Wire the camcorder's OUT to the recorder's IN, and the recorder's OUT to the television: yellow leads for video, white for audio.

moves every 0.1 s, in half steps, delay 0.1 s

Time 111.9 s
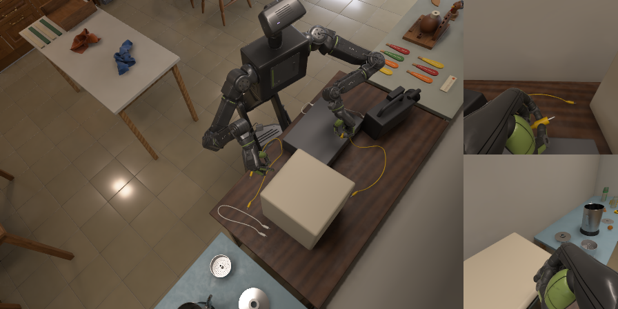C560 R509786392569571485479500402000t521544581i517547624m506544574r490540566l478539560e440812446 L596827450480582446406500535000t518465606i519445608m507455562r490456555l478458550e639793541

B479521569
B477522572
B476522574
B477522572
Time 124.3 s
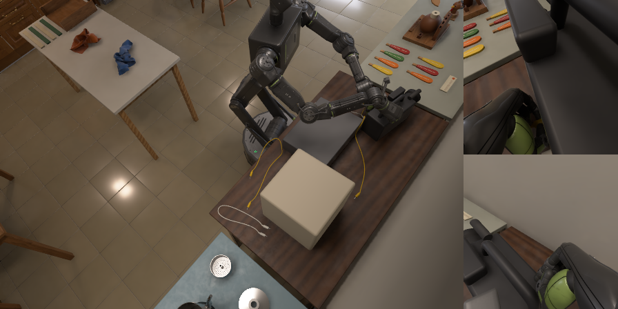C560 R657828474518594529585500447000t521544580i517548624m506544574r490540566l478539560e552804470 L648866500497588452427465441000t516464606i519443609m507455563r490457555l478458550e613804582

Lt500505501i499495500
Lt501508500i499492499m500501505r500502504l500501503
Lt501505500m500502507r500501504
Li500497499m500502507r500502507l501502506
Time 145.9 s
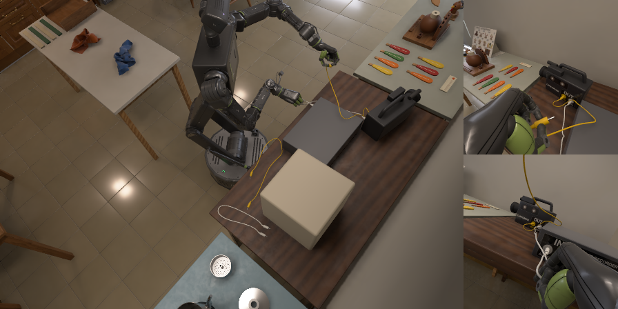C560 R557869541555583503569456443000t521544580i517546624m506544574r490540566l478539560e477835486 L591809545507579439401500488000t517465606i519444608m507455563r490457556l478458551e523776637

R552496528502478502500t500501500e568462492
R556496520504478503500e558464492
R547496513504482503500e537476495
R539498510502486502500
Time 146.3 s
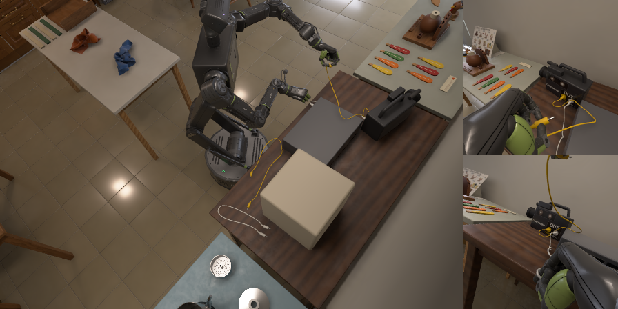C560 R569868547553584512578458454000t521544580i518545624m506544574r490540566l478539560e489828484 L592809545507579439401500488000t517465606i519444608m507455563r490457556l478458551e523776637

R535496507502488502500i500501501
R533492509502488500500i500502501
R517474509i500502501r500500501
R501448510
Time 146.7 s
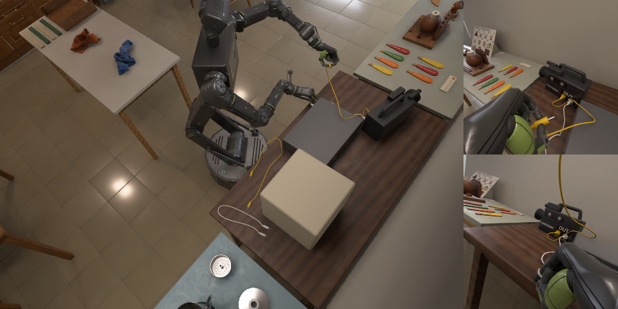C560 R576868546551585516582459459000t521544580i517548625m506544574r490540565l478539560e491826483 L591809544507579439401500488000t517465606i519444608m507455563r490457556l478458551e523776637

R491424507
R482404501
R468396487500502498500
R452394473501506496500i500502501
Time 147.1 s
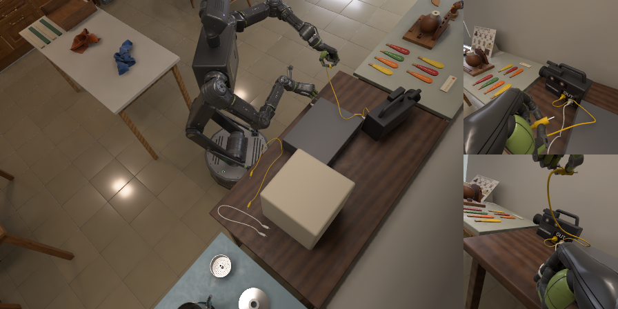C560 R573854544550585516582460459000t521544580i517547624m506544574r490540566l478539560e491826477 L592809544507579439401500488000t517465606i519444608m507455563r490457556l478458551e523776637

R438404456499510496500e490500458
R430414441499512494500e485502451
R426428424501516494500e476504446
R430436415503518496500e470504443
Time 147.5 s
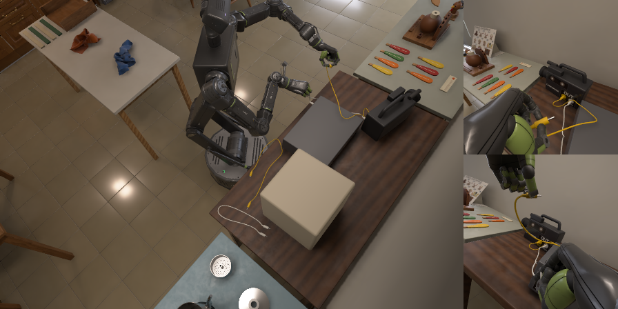C560 R560840532551585512578459453000t521544580i517550625m506544574r490540566l478539560e487827466 L592809545507579439401500488000t517465606i519444608m507455563r490457556l478458551e523776637

R436438403507518497500i500498500e467498436
R443446392512518498500e461494425
R455454382516518498500e454488416
R456462374520518501500e443482409
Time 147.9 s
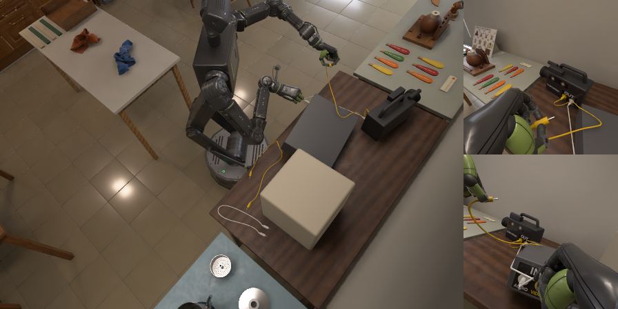C560 R548830513553584513572464441000t521544580i518548625m506544574r490540566l478539560e477826450 L592809546507579439401500488000t517465606i519444608m507455563r490457556l478458551e523776637

R463460371524518500500e435472407
R469460368524520500500e427458404
R471464368524520500500e421444405
R471458358523524495500i498508503e413428402
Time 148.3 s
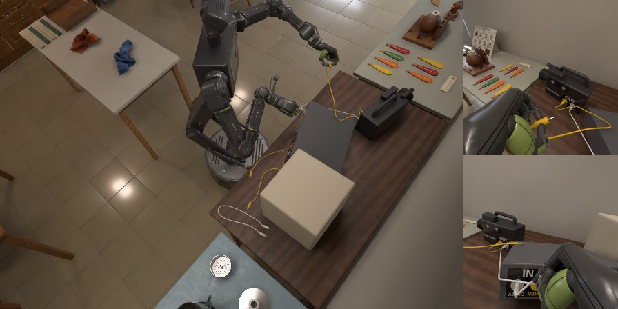C560 R543827491552581525567479428000t521544580i519540622m506544574r490540566l478539560e462819431 L592809546507579439401500488000t517465606i519444608m507455563r490457556l478458551e523776637

R493498503496498499500t500501500e516506513 L489492490 B500500500
Ri496518507
Ri497513504
R508486487i496515505
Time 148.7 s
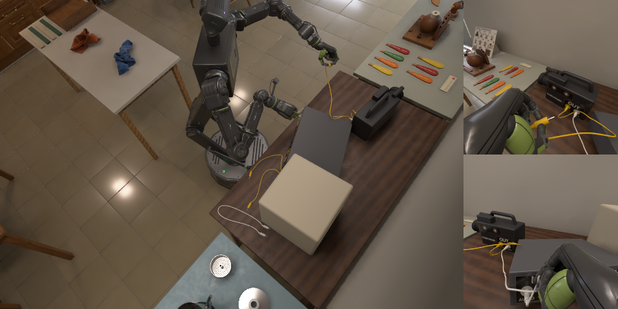C560 R540828490552581526567481428000t521544580i519540621m506544574r490540566l478539560e462820433 L590808544508579439401500488000t517465606i519444608m507455563r490457556l478458551e523776636

Ri496516505
Ri496516505
Ri497513504
Ri496514503
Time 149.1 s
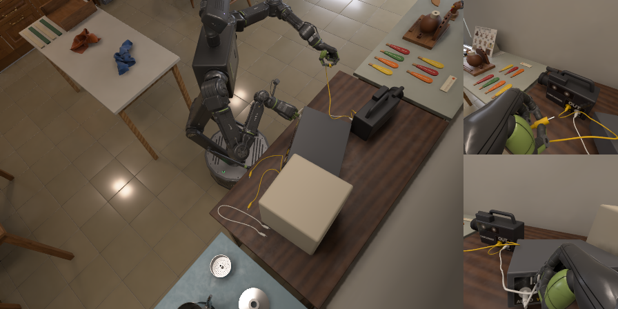C560 R542828491551582526567481429000t521544580i518545624m506544574r490540566l478539560e463820433 L592809546508579439401500488000t517465606i519444608m507455563r490457556l478458551e523776637

Ri496515503
Ri496515503
Ri496515503 L498498498
Ri496516503
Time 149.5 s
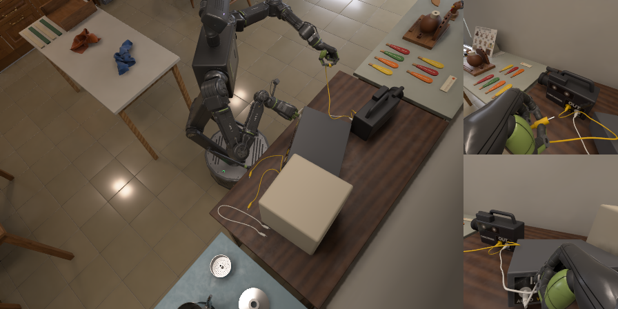C560 R542828491551582527567481429000t521544580i518546624m506544574r490540566l478539560e463820433 L591809545508579439401500488000t517465606i519444608m507455563r490457556l478458551e523776637

hold
Ri496517503
hold
hold
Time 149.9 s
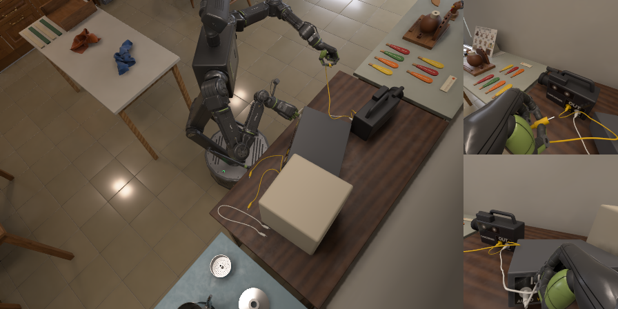C560 R542828491551582526567481429000t521544580i517546624m506544574r490540566l478539560e463820433 L591809546508579439401500487000t517465606i519444608m507455563r490457556l478458551e523776637

Ri496517503
hold
Ri496518503
hold
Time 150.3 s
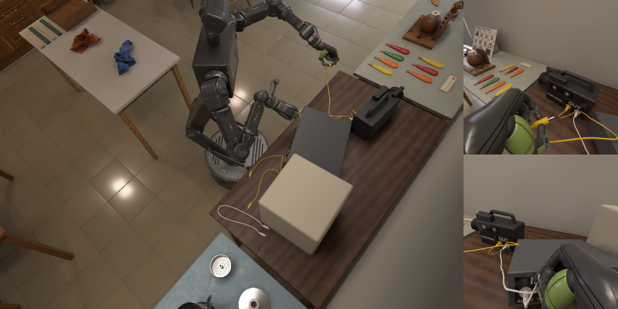C560 R542828491551582527567481429000t521544580i517547624m506544574r490540566l478539560e463820433 L591809545508579439401500488000t517465606i519444608m507455563r490457556l478458551e523776637

hold
hold
hold
hold
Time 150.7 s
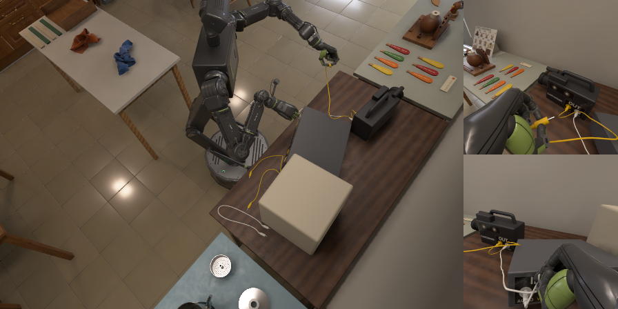C560 R542828491551582527567481429000t521544580i517548624m506544574r490540566l478539560e463820433 L591809545508579439401500488000t517465606i519444608m507455563r490457556l478458551e523776637

hold
hold
Ri496518503
hold
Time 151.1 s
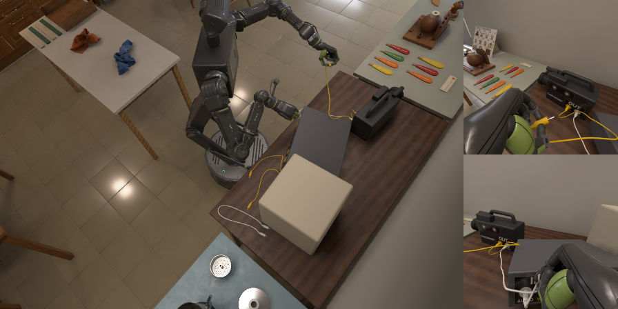C560 R542828491551582527567481429000t521544580i517548624m506544574r490540566l478539560e463820433 L591809545508579439401500488000t517465606i519444608m507455563r490457556l478458551e523776637

hold
R501488494
R500488500 Lt502488494i503514489
R501492506
R499500510i496515503
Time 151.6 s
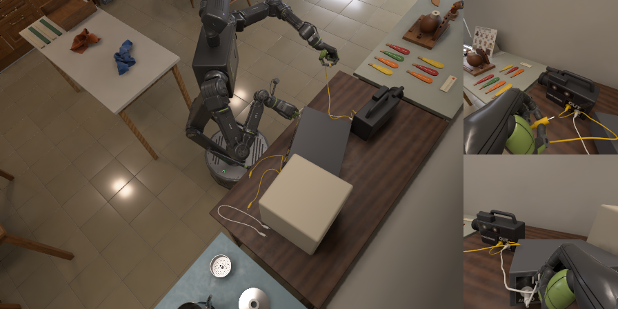C560 R541828493552581526567481428000t521544580i517551625m506544574r490540566l478539560e464822435 L591809545508579439401500488000t518465606i519444608m507455563r490457556l478458551e523776637

R498506512i497512502
R498508512
R499504510i497511502
R499508510i497509502
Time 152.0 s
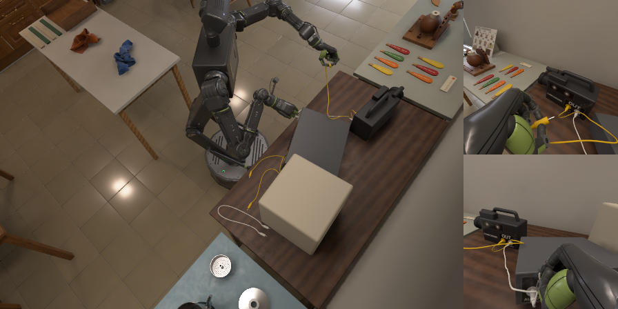C560 R541832497551582526567481428000t521544580i516553626m506544574r490540566l478539560e464825439 L591809545508579439401500488000t518465606i519444608m507455563r490457556l478458551e523776637

R499510508i498508501
R497512506i498507501
R495512503i498506501
R496510501i497510502
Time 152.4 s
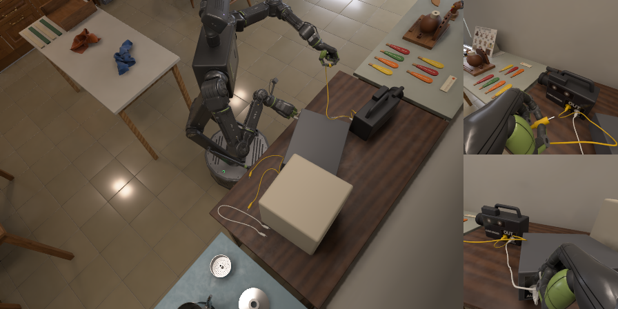C560 R540837500551582526567481428000t521544580i517552625m506544574r490540566l478539560e462827441 L591809545508579439401500488000t518465606i519444608m507455563r490457556l478458551e523776637

R496508501i497509502e496500497
R496508501e496500497
R496508499i498507501e494502499
R496506497i498504501e494502499
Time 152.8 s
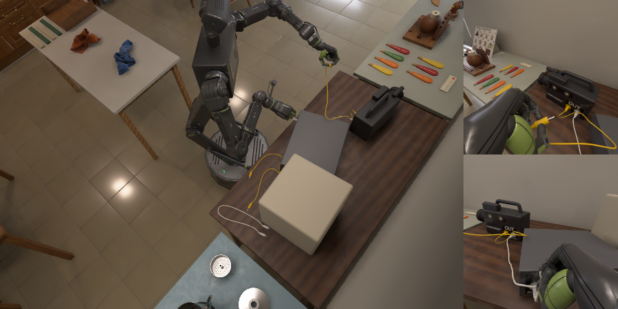C560 R539843501551582526567481428000t521544580i516554626m506544574r490540566l478539560e460828441 L591809545508579439401500488000t518465606i519444608m507455563r490457556l478458551e523776637

R496504497i499502500
R497502495i500495498
R497498495i501493498
R494500497i501494498
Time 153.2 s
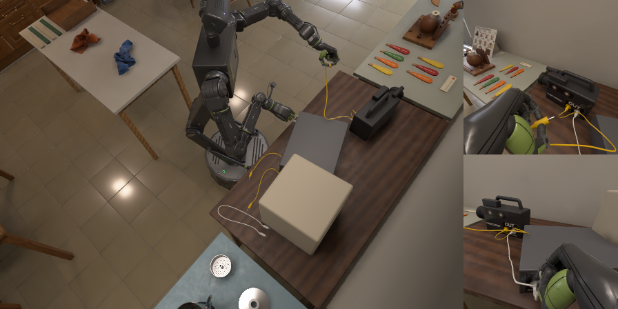C560 R538846502552581526567481428000t521544580i517549624m506544574r490540566l478539560e459828442 L591809545508579439401500488000t518465606i519444608m507455563r490457556l478458551e523776637

R494506497i500496499
R494510499i501495498
R494514499i501495498
R496516501
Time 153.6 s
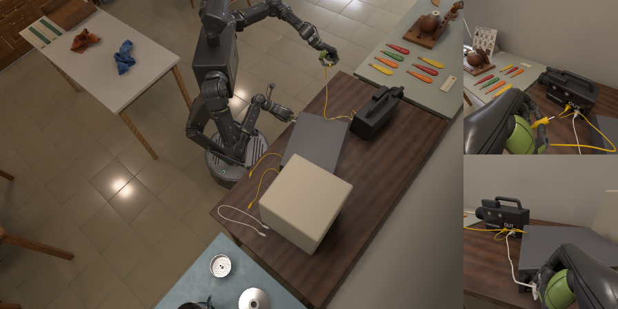C560 R537848501553581526566480428000t521544580i518542622m506544574r490540566l478539560e457829442 L591809545508579439401500488000t518465606i519444608m507455563r490457556l478458551e523776637

R496516501i500497499
R496514501
R496510501
hold
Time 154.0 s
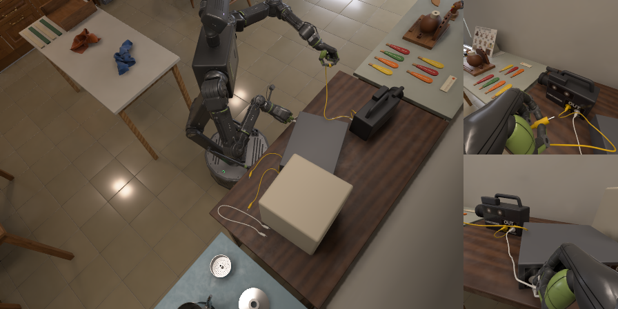C560 R537851502553581525566480428000t521544580i519540621m506544574r490540566l478539560e456829442 L591809545508579439401500488000t518465606i519444608m507455563r490457556l478458551e523776637

Ri500499499
Ri500500499
Ri500501500
Ri499502501
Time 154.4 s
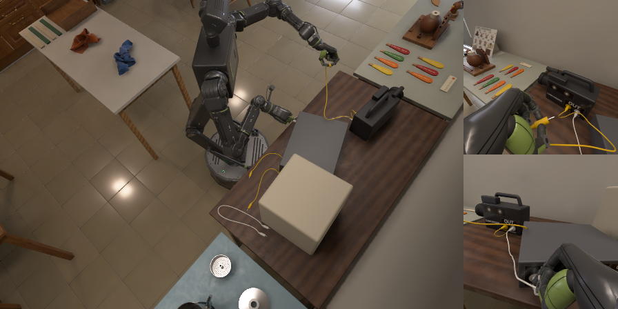C560 R537851502553581525566480428000t521544580i519540621m506544574r490540566l478539560e456829442 L591809545508579439401500488000t518465606i519444608m507455563r490457556l478458551e523776637

R498498498
R499498496
hold
hold
hold
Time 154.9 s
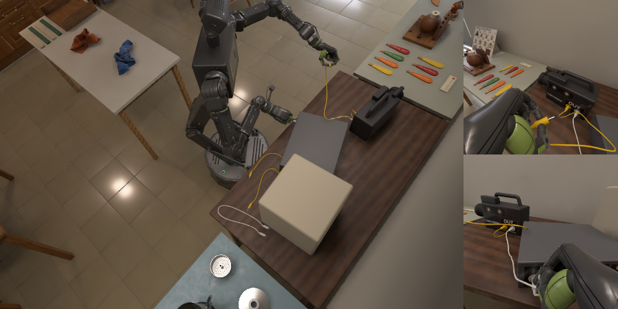C560 R537851501553581525566480428000t521544580i518541621m506544574r490540566l478539560e456829442 L591809545508579439401500488000t518465606i519444608m507455563r490457556l478458551e523776637

hold
Ri500499500
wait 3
Ri500500499
hold
Ri499502500
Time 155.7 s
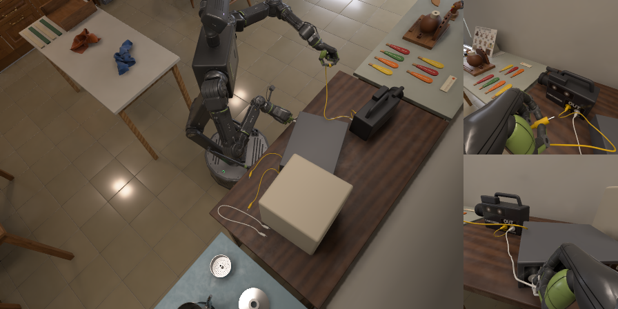C560 R537851501553581525566480428000t521544580i519540621m506544574r490540566l478539560e456829442 L591809545508579439401500488000t518465606i519444608m507455563r490457556l478458551e523776637

hold
Ri500501501
Ri500499500
Ri500497499
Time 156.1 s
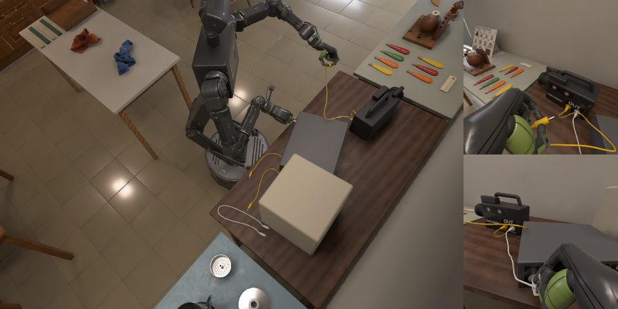C560 R537851501553581525566480428000t521544580i518542622m506544574r490540566l478539560e456829442 L591809545508579439401500488000t518465606i519444608m507455563r490457556l478458551e523776637

hold
Ri500498499
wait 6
Ri500501500
hold
hold
hold
Ri500499500
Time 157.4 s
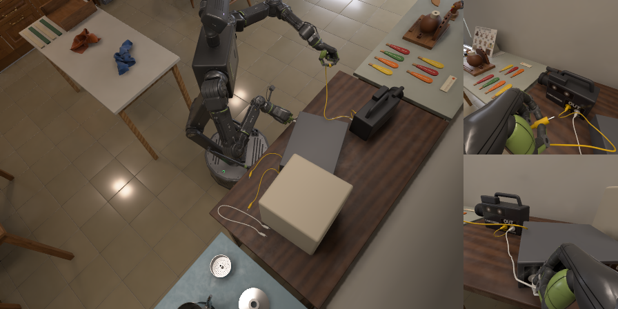C560 R537851501553581525566480428000t521544580i519540621m506544574r490540566l478539560e456829442 L591809545508579439401500488000t518465606i519444608m507455563r490457556l478458551e523776637

hold
Ri500498499
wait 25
R496500501 Lt503488495
R493502503
R490502502
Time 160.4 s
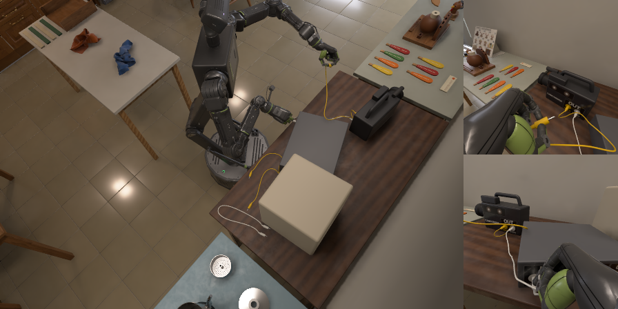C560 R537852502553581525566480428000t521544580i519539620m506544574r490540566l478539560e455829442 L591809545508579439401500488001t519465606i519445608m507455563r490457556l478458551e523776637

R489502504
R489504504
R489504504i500499500
R490504502e500500498
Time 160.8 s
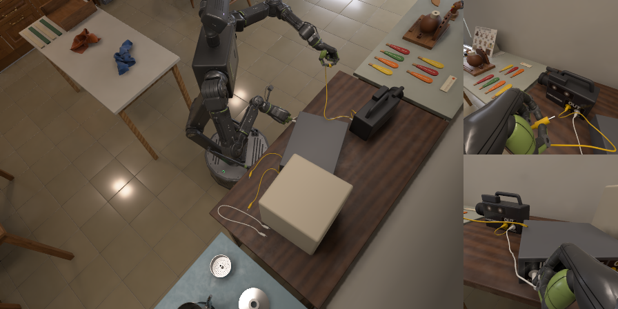C560 R535853503553581525566480428000t521544580i519539620m506544574r490540566l478539560e454830442 L591809545508579439401500488001t519465607i519445608m507455563r490457556l478458551e523776637

R490504502
R489504504
R489504504i500501500
R489504504
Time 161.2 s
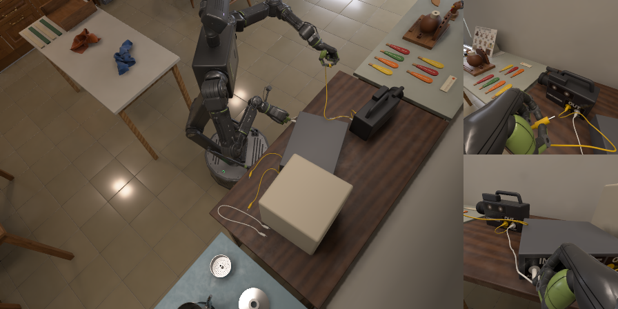C560 R533854504553581525566480428000t521544580i519539620m506544574r490540566l478539560e453830443 L591809545508579439401500488001t519465607i519445608m507455563r490457556l478458551e523776637

R489504504
R489502504
R490502502
R489504504
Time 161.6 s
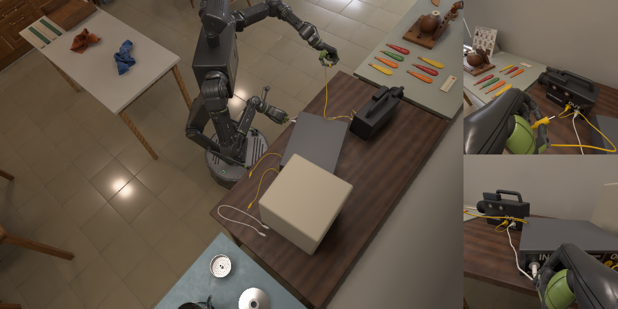C560 R531855504553581525566480428000t521544580i519540621m506544574r490540566l478539560e452831443 L591809545508579439401500488001t519465607i519445608m507455563r490457556l478458551e523776637

R489504504
R489504504
R489504504
R489504504i500499500
